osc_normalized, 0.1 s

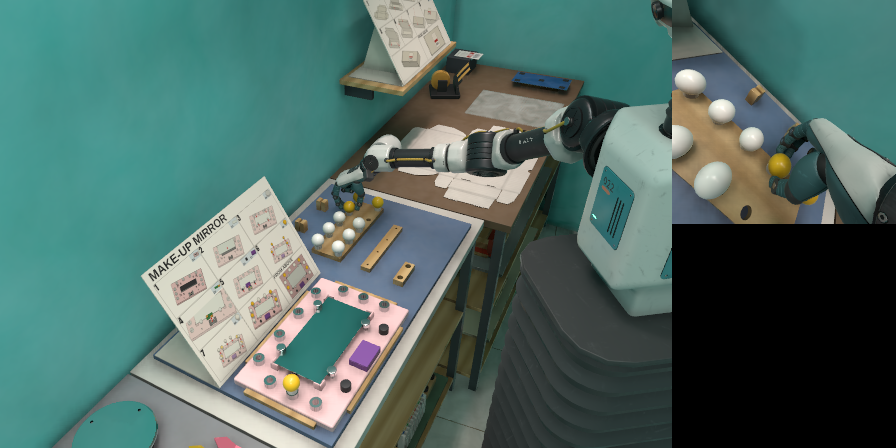R 388 -709 62, 0 0 -100, 89 -45 0, 32, tips 15 22 124, 24 69 125, 7 70 125, -10 41 66, -21 39 60. Base. Camera 574 659 1024, -8 -80 -60, -99 13 -3

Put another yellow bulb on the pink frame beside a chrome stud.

[0.000, 0.000, 0.000, 0.000, 0.000, 0.000, 0.67, 0.003, 0.034, -0.009, -0.003, -0.015, -0.003, -0.003, -0.013, -0.007, 0.000, 0.005, -0.012, -0.001, 0.000, -0.014, 0.000, 0.000, 0.000]
